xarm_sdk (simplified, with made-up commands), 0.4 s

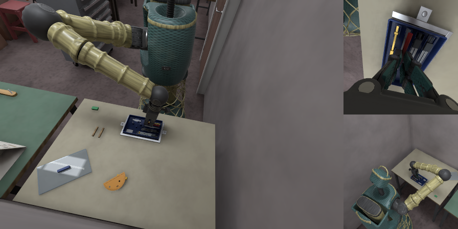R 583 -82 54, -4 -20 -98, 99 -17 -1, 8. Base. Camera 1061 -32 776, -60 8 -80, 0 99 10
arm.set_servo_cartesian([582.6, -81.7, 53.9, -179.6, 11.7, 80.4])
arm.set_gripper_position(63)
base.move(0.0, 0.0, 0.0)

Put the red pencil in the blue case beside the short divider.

arm.set_servo_cartesian([581.9, -82.1, 38.6, -179.6, 11.7, 80.9])
arm.set_gripper_position(43)
base.move(-0.2, 0.0, 0.0)
